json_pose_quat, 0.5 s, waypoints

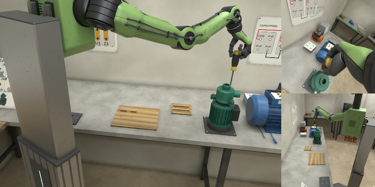R 696 -448 385, 4 17 -98, 58 -81 -12, 33, tips 14 22 124, 24 70 126, 5 71 124, -10 42 57. Base. Camera -530 -760 767, 72 52 -46, 60 -80 2
{"arm": {"position": [0.696, -0.448, 0.385], "rotation": [0.076, -0.950, -0.301, -0.046], "gripper": 0.033, "thumb": [0.014, 0.022, 0.124], "index": [0.024, 0.070, 0.126], "middle": [0.005, 0.071, 0.124], "ring": [-0.010, 0.042, 0.057]}, "base": [0.000, 0.000, 0.000]}

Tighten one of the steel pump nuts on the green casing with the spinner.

{"arm": {"position": [0.696, -0.445, 0.384], "rotation": [-0.093, -0.715, -0.670, 0.177], "gripper": 0.034, "thumb": [0.015, 0.022, 0.124], "index": [0.024, 0.071, 0.126], "middle": [0.006, 0.071, 0.125], "ring": [-0.010, 0.040, 0.065]}}
